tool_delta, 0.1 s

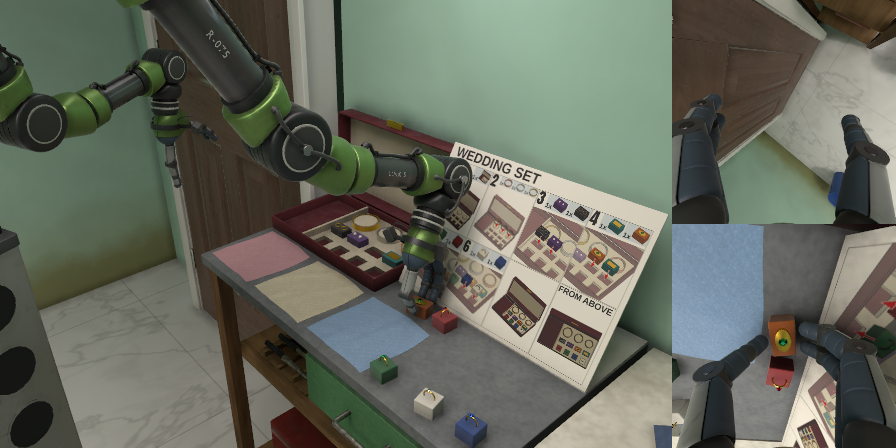R 133 682 960, 1 100 1, 61 -1 79, 34, tips 0 -26 146, 12 25 146, -12 25 147. L -363 559 1396, 24 88 41, -44 48 -76, 126, tips 0 75 145, 12 -74 147, -12 -74 147. Camera 1514, -2 47 88, 100 4 0

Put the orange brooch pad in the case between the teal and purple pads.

R500500504500500500501t500501500i500500499m500500500 L500500500500500500500
